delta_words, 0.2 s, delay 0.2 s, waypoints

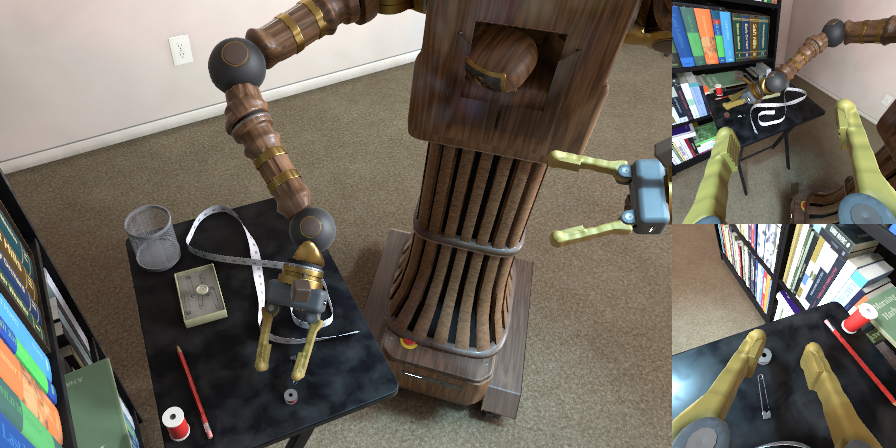R -78 741 419, -22 57 -79, -96 0 27, 40. L 298 499 529, -95 23 22, 12 -39 91, 100. Camera 1020, 0 72 69, 100 -1 0

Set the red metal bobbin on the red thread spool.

R right 14 down 7 near 14 tipnear 1 L right 1 tipaway 0
